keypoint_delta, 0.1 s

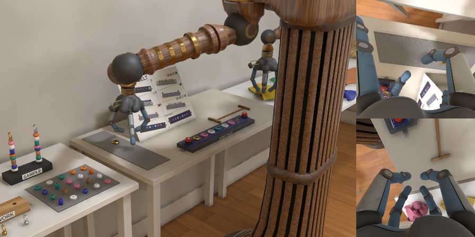R 478 795 2409, 0 100 0, 25 0 97, 42, tips 0 -31 179, 31 1 179, 0 31 179, -31 0 179. L -206 829 1881, 1 100 0, -98 1 -19, 45, tips 0 33 163, 143 0 160, 0 -32 163, -146 0 157. Base. Camera 942, 0 38 93, 100 -1 0

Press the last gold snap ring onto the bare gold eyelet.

R500500500501500504499500496t500501500i501500500m500500500r500500500 L464518523494499498503500500t500500500i503500497m500500500r500500500 B500500500
